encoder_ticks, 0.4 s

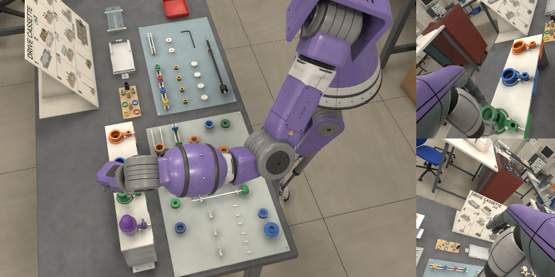R joints 120 24 -78 123 -100 102 -84, 355 3 480, 0 0 -100, 100 0 0, 96, tips 15 -12 123, 21 106 124, 4 106 125, -13 107 122. L joints 27 37 16 78 56 -80 -45, 461 443 160, 0 0 -100, -90 43 0, 14, tips 15 -26 125, 15 -66 126, 7 -45 63, -10 -43 55. Torso joints 532. Base. Camera 191 944 1141, 6 -57 -82, -99 -11 0
3410,2326,1162,3449,912,3213,1092,96,15,-12,123,21,106,124,4,106,125,-13,107,122,2358,2473,2227,2932,2681,1137,1540,14,15,-26,125,15,-66,126,7,-45,63,-10,-43,55,532,0,0,2048

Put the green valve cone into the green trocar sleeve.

3410,2326,1162,3449,912,3213,1092,96,15,-12,123,21,106,124,4,106,125,-13,107,122,2355,2468,2226,2923,2680,1147,1531,0,16,-39,122,17,-55,122,7,-45,63,-10,-42,56,532,0,0,2048
